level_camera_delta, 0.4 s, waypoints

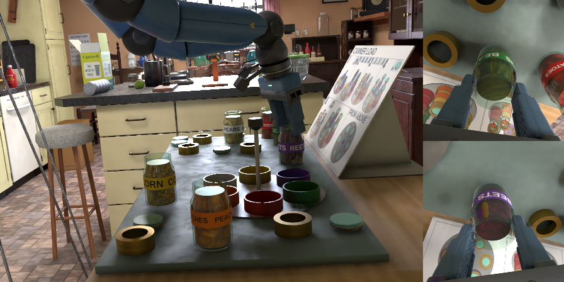R 165 188 997, 22 97 12, -48 0 88, 48. L 179 187 1199, 16 99 2, -15 0 99, 49. Base. Camera 290, -1 20 98, 100 7 0

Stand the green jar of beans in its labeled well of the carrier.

R491477490500509500492 L499493500500500501491 B500500500
